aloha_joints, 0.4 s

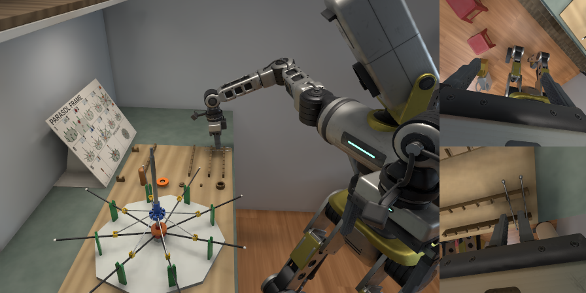R joints 80 112 -104 93 93 -75 7, 172 -601 56, -13 6 -99, -45 -89 0, 19. L joints 119 58 -82 129 123 -104 77, 282 199 322, 0 0 -100, 0 -100 0, 110. Torso joints 369. Base. Camera 650 372 701, -38 -77 -52, -90 43 3
[2.073, 1.012, -1.434, 2.256, 2.149, -1.817, 1.339, 1.00, 1.397, 1.960, -1.811, 1.629, 1.632, -1.310, 0.117, 0.17, 0.369, 0.000, 0.000, 0.000]

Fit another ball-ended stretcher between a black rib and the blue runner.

[2.074, 1.011, -1.434, 2.256, 2.149, -1.817, 1.339, 1.00, 1.389, 1.938, -1.861, 1.611, 1.639, -1.250, 0.116, 0.17, 0.369, 0.000, 0.000, 0.000]
